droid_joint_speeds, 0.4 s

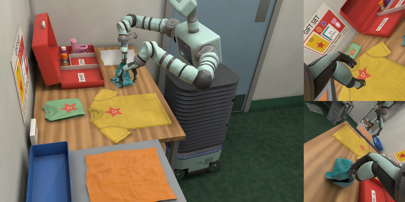R joints 88 65 -54 114 115 -73 17, 505 -82 896, 0 0 -100, 32 95 0, 0, tips 13 37 103, 18 47 105, 4 45 104. L joints 81 78 -41 110 103 -91 64, 584 239 945, -1 0 -100, -96 26 0, 48, tips 13 -9 104, 18 -70 106, 4 -70 106. Torso joints 120. Base. Camera 985 1469 1671, -34 -77 -55, -93 36 7

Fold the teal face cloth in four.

[-0.33, 0.26, 0.03, 0.20, -0.28, 0.24, 0.03, 1.00, 0.000, 0.000, 0.000, 0.000, 0.000, 0.000, 0.000, 0.000, 0.000, -0.02, 0.05, 0.02, 0.00, 0.03, 0.02, -0.05, 0.40, 0.000, 0.000, 0.000, 0.000, 0.000, 0.000, 0.000, 0.000, 0.000, 0.000, 0.000, 0.000, 0.000]
